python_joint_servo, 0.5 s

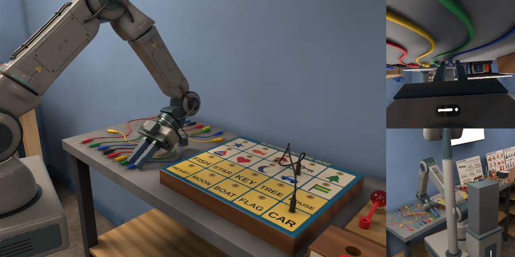R joints -13 43 -9 106 -2 86 -9, 379 11 835, -80 -19 -57, 24 -97 -1, 24. Torso joints 438. Base. Camera 96 -759 1222, 48 81 -34, 86 -51 0
arm.servo_j([-0.228, 0.751, -0.158, 1.849, -0.039, 1.502, -0.164])
arm.gripper.move(0.024)
torso.move(0.438)
base.move(0.000, 0.000, 0.000)

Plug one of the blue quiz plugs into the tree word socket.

arm.servo_j([-0.229, 0.754, -0.158, 1.848, -0.039, 1.502, -0.162])
arm.gripper.move(0.000)
